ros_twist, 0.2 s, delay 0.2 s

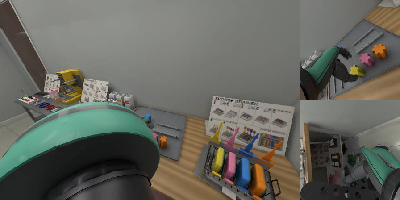R 73 -222 701, 55 83 -9, 57 -45 -69, 96, tips 15 -12 123, 21 106 124, 4 106 125, -13 107 122, -28 104 102. L 236 528 929, 4 7 -100, -80 -60 -7, 66, tips 15 -6 125, 23 -87 126, 6 -87 125, -10 -40 66, -22 -39 60. Base. Head 63 28. Camera 60 81 1421, 38 79 -49, 89 -45 -4

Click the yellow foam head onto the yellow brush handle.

right_twist: {linear: {x: 0.000, y: 0.000, z: 0.000}, angular: {x: 0.00, y: 0.00, z: 0.00}}
right_gripper: {position: 0.096}
right_thumb: {thumb_x: 0.000, thumb_y: 0.000, thumb_z: 0.000}
right_index: {index_x: 0.000, index_y: 0.000, index_z: 0.000}
right_middle: {middle_x: 0.000, middle_y: 0.000, middle_z: 0.000}
right_ring: {ring_x: 0.000, ring_y: 0.000, ring_z: 0.000}
right_little: {little_x: 0.000, little_y: 0.000, little_z: 0.000}
left_twist: {linear: {x: -0.002, y: 0.002, z: -0.012}, angular: {x: -0.01, y: 0.00, z: 0.01}}
left_gripper: {position: 0.066}
left_thumb: {thumb_x: 0.000, thumb_y: 0.000, thumb_z: 0.000}
left_index: {index_x: 0.000, index_y: 0.000, index_z: 0.000}
left_middle: {middle_x: 0.000, middle_y: 0.000, middle_z: 0.000}
left_ring: {ring_x: 0.000, ring_y: 0.000, ring_z: 0.000}
left_little: {little_x: 0.000, little_y: 0.000, little_z: 0.000}
cmd_vel: {linear: {x: 0.000, y: 0.000}, angular: {z: 0.00}}
head: {pan: 0.00, tilt: 0.00}
